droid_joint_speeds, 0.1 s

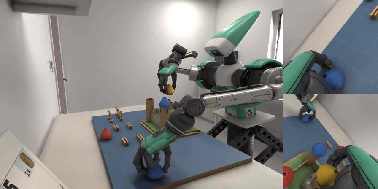R joints 111 26 -74 112 75 -85 56, 455 53 217, 1 0 -100, 87 49 1, 47, tips 15 11 124, 24 73 126, 7 73 125, -10 41 57, -22 41 51. L joints 113 66 -110 81 94 -45 4, 631 392 41, 0 0 -100, -98 20 0, 47, tips 15 -15 125, 23 -76 125, 6 -77 125, -10 -42 56, -22 -41 51. Torso joints 188. Base. Camera 753 832 347, -20 -96 -18, -98 21 -3

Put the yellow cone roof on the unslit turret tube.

[0.01, 0.11, -0.18, 0.08, -0.04, 0.17, 0.03, 0.66, 0.000, 0.000, 0.000, 0.000, 0.000, 0.000, 0.000, 0.000, 0.000, -0.010, 0.007, -0.007, -0.005, 0.013, -0.011, 0.02, 0.01, 0.01, 0.00, 0.01, -0.02, -0.01, 0.66, 0.000, 0.000, 0.000, 0.000, 0.000, 0.000, 0.000, 0.000, 0.000, 0.000, 0.000, 0.000, 0.000, 0.000, 0.000, -0.009, 0.000, 0.000, 0.00]
